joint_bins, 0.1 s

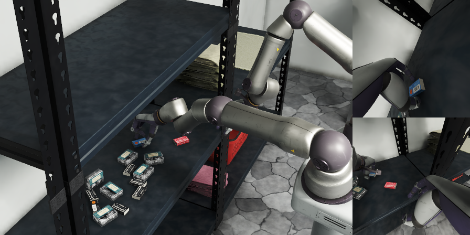R joints -17 59 113 40 -30 17, 521 -41 693, 12 56 -82, 81 -54 -25, 21, tips 17 21 137, 25 81 138, 5 36 98, -11 30 88. L joints -1 91 50 -118 27 82, 795 144 620, 20 38 -90, -97 22 -12, 22, tips 16 -19 136, 25 -81 138, 6 -35 93, -11 -29 83. Camera -320 1315 1811, 52 -65 -56, -78 -62 0

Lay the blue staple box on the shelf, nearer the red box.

128 128 128 128 128 128 52 128 128 128 128 128 128 128 128 128 128 128 128 127 125 132 128 129 129 62 129 128 128 128 128 128 128 128 128 128 128 129
